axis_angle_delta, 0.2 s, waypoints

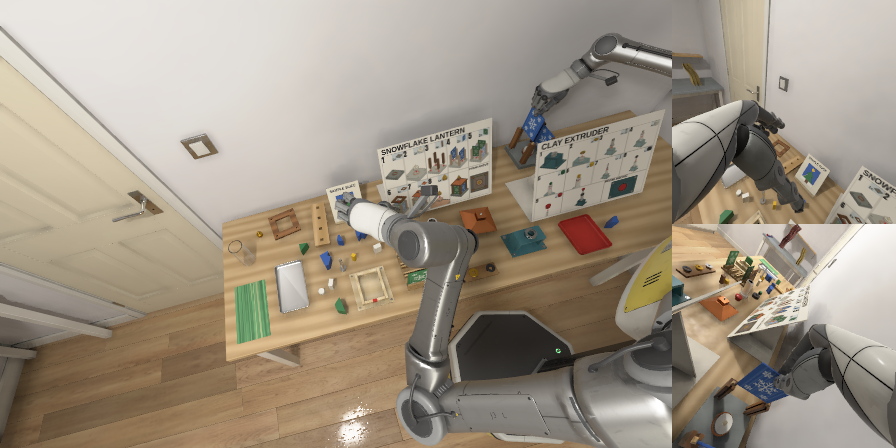R 538 -557 1019, 10 1 -99, 54 84 6, 0, tips 17 44 134, 18 57 135, 7 49 68, -12 46 60. L 607 223 1258, 45 -52 -72, -82 -55 -11, 104, tips 9 10 133, 25 -112 135, 6 -113 135, -11 -113 131. Base. Camera 312 490 1853, 45 -25 -86, -68 -72 -15

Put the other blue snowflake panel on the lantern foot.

right position: 0.0 -0.1 -0.6; rotation: 0.92 -0.38 -0.05 0.5; thumb: 0.2 2.9 -1.4; index: 0.6 -3.0 -1.6; middle: 0.0 0.0 0.0; ring: 0.0 0.0 0.1
left position: 0.0 0.0 0.0; rotation: -1.00 -0.01 0.01 0.1
base: 0.0 0.0 0.0
